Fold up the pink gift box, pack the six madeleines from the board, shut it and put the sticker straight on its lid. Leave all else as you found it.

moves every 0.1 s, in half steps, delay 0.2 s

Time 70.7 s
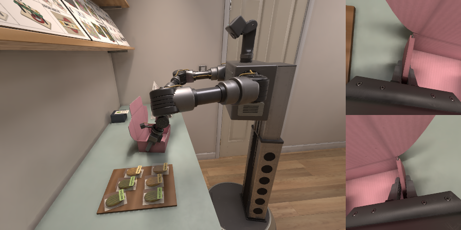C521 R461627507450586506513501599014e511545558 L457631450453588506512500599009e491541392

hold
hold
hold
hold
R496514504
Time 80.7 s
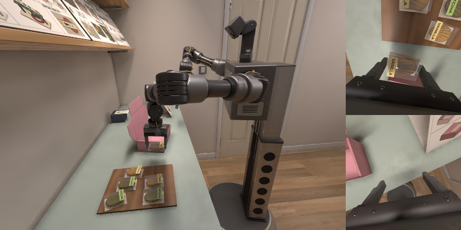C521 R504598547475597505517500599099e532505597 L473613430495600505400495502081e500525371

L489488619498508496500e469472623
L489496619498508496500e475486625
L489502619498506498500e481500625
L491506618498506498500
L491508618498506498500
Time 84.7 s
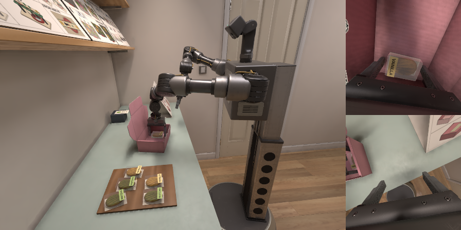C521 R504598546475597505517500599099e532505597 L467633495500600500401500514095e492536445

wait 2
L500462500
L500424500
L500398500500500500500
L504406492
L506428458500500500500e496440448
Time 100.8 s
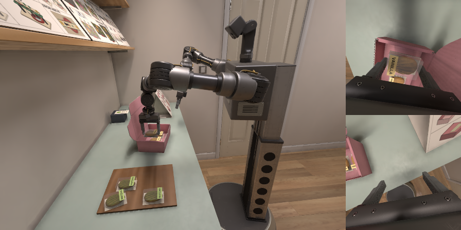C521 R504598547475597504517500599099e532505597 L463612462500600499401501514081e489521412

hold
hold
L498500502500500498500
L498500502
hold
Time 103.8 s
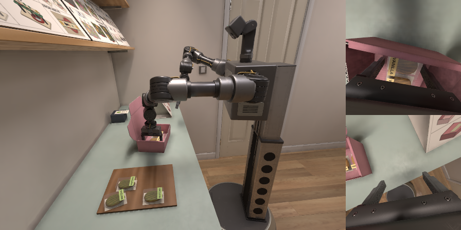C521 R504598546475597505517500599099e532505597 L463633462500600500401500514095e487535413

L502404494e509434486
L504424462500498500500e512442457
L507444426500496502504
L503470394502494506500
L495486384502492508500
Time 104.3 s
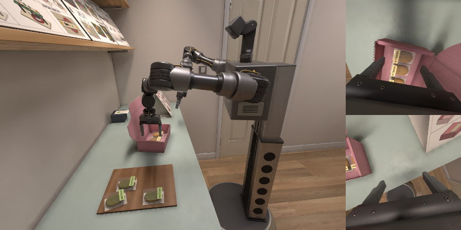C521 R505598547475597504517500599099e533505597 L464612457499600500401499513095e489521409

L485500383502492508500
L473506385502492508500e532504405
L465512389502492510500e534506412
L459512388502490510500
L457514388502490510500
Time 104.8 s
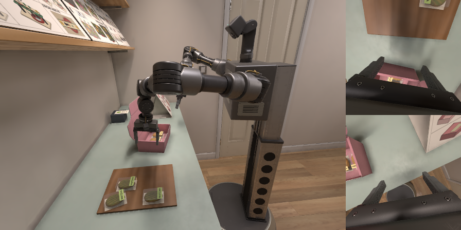C521 R504598546475597505517500599099e532505597 L460610429492600502401492507099e496519382

L457514388502490510500
L455516388500492510500
L455516390500492510500e530516451
L457520396500492506500e522514465
L464526405500494500500e509516484
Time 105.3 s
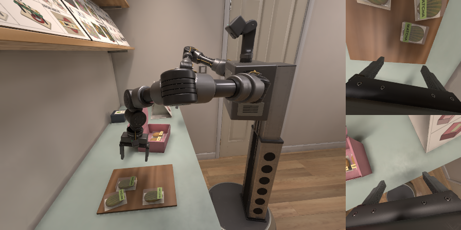C521 R504598546474597505517500599099e532505597 L449614402484599503401484499099e504523365

L479546437497496480500
L497558470492498464500
L504546496495500470500
hold
L502500500498500498500
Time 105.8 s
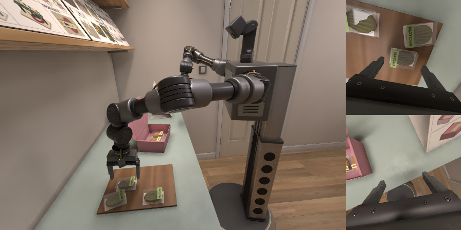C521 R505598546474597505517500599099e533505597 L444624385497600500400497495099e501528367

L504496500
L502498500500500500500
hold
L496510502500498500500
L496522498500492500500
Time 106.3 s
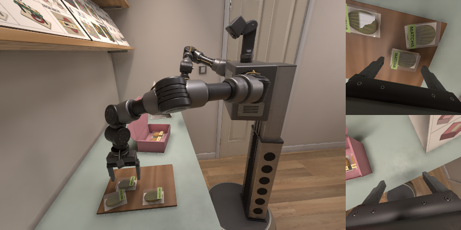C521 R505598546474597505517500599099e533505597 L444624385500600500400500495099e499530371

L498534496500490500500
L500538496
L500530498
L500514500
L500504502
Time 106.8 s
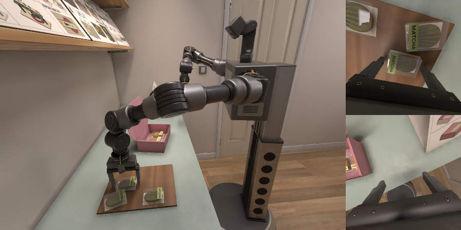C521 R504598546475597505517500599099e533505597 L444631385500600500400500491099e498534373

hold
L502500500500500500476
hold
hold
hold
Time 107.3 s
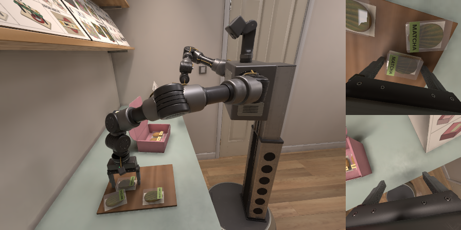C521 R504598546475597505517500599099e533505597 L444632385500600500400500491092e498535373

hold
hold
L500500500500500500493
L500500500500500500504
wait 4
L498470500502500508500
L498444506503500516500
L505432532503502516500
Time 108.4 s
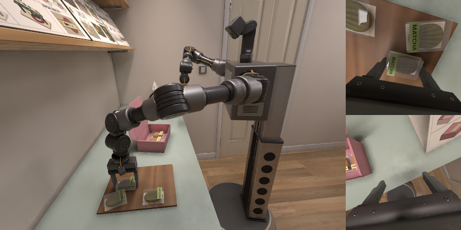C521 R504598546475597505517500599099e533505597 L444632385500600500400500491081e498535373

L519446563502504510500
L528458591
L533468607500506498500
L535472613500508496500
L535474611500508496500
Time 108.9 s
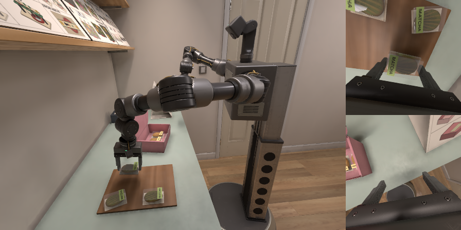C521 R505598546475597505517500599099e533505597 L447619398490600502401490492081e502528366

L537474610500508496500e474480555
L537474610500508496500e473476565
L533476611498508496500
L533480613500506496500
L531482617500508496500e476478587
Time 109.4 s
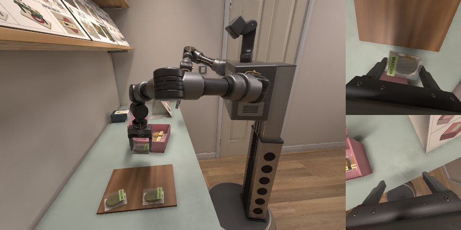C521 R505598546475597505517500599099e532505597 L456612425493600501400493499081e497523378

L529486615500508496500e480470593
L525492617500508496500e481480605
L525498617500508496500e484494601
L523504617500508496500
L519504617500508496500
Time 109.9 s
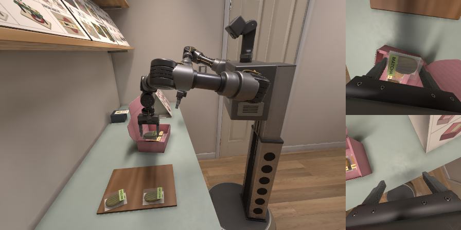C521 R505598546474597505517500599099e532505597 L463609454497600501400497506081e491518400

L515506615500506496500
L513508616500506498500
L507510620500506498500
L501510612
L499506574500502500500
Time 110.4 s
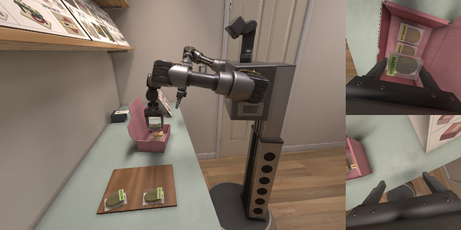C521 R504598546475597505517500599099e532505597 L468611483500600500401500512081e490520427

L499502530
hold
hold
hold
hold
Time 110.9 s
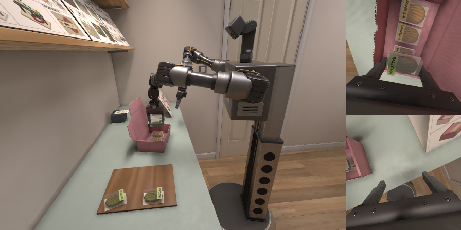C521 R504598546475597505517500599099e533505597 L467612495500600500401500513081e493523443

hold
L500500500
hold
hold
L500500500
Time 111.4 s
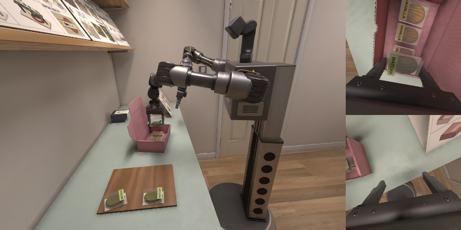C521 R504598547475597504517500599099e533505597 L467612495500600500401500513081e493523443

hold
hold
L502524498500502500500
L502550496e498524506
L502564496e496536504
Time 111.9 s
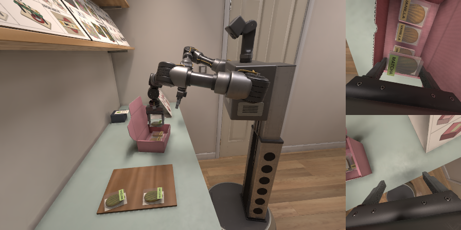C521 R504598546475597504517500599099e533505597 L467612495500600500401500513081e493523443

L500556500
L502544502
L502534500500500502515
L502518500
hold
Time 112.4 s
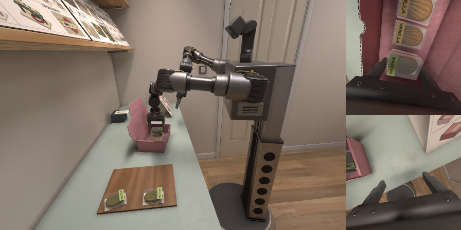C521 R504598546475597505517500599099e532505597 L468625495501600500401501514081e492531444

L500500500
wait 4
L500500498
hold
hold
hold
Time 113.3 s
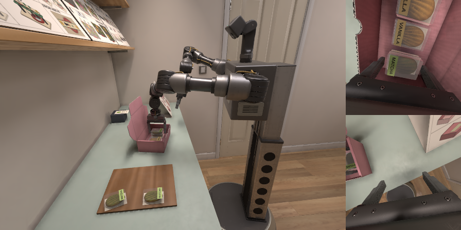C521 R504598546475597505517500599099e532505597 L468627495500600500401500514096e492533444

L500462500
L502426496
L503412476
L508430448500498500500
L508454414500498502500e488458406
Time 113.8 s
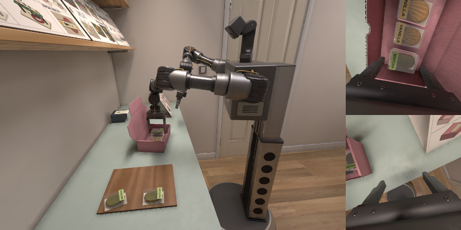C521 R504598546475597504517500599099e532505597 L468618494500600500401500514096e492528443

L509476391500496502500e489470384
L509490380502496504500e494478372
L509492380502494504500
L509492380502494506500
L509496380500494506504
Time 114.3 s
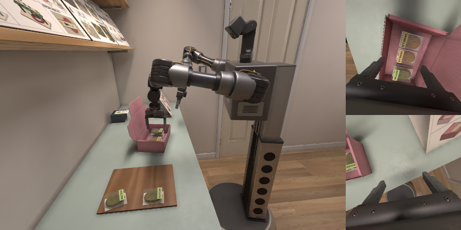C521 R504598546475597504517500599099e533505597 L470610471497600501401497511096e489519419

L509500380502496504500
L507504378502496504500e531498383
L505506378502494506497
L507508380500494506500
L507508380500494506500
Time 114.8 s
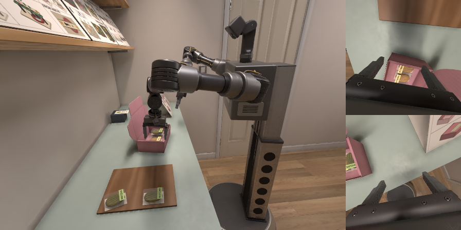C521 R504598546475597504517500599099e533505597 L471609441492600503401492507100e494518388

L507510380502494506500
L505510380502494506500
L505512378502494506500e570514405
L505510380500496506500
L505510380500494506505
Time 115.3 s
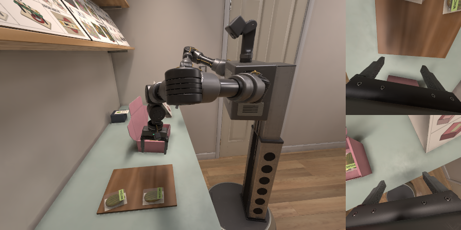C521 R504598546475597504517500599099e532505597 L472612411486599504401486501097e507521360

L505510380502494506500
L505514380502494504500
L507518384500496502497
L507524394498496496500
L511544427493498478500e492506504
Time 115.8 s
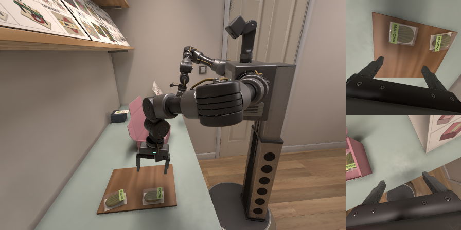C521 R505598546475597505517500599099e533505597 L473615381482598505402482497102e526527340

L511558466490500464500
L506544494491500470500
L502520502
hold
hold
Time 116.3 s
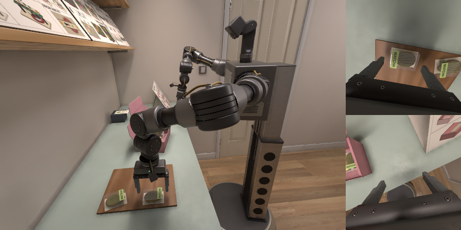C521 R504598547475597505517500599099e533505597 L475625369500600500400500496099e524530341

L502498498500500500500
hold
L496500502
hold
hold
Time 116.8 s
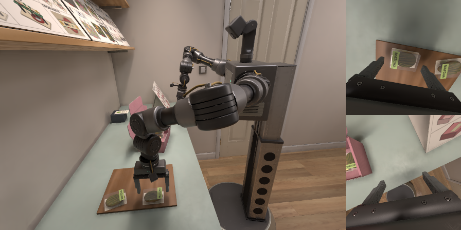C521 R504598546475597505517500599099e533505597 L475625368500600500400500496099e524530342

hold
L502500498
hold
hold
hold
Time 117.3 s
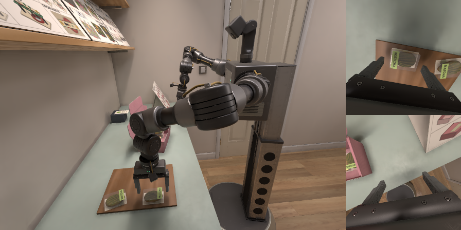C521 R504598546475597505517500599099e533505597 L475625368500600500400500496099e524530342

L500514498500494500500
L498528496500490500500
L498538496500490500500
L498534498500496500500
L500522500
hold
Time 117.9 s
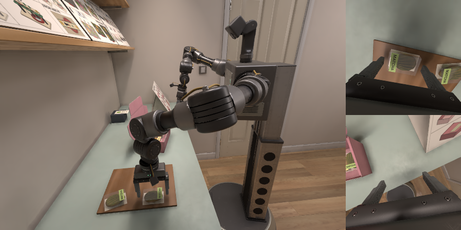C521 R504598546475597505517500599099e533505597 L475629368500600500400500491099e523532342

hold
L500500500500500500476
L500500500
hold
hold
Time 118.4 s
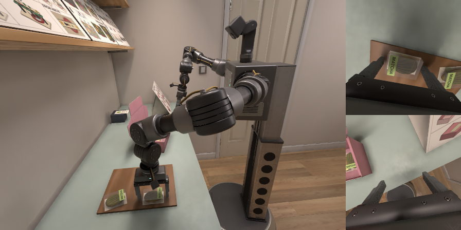C521 R505598546474597505517500599099e533505597 L475632368500600500400500491099e522533343

hold
hold
L500500500500500500493
L500500500500500500504
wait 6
L498500502
hold
hold
hold
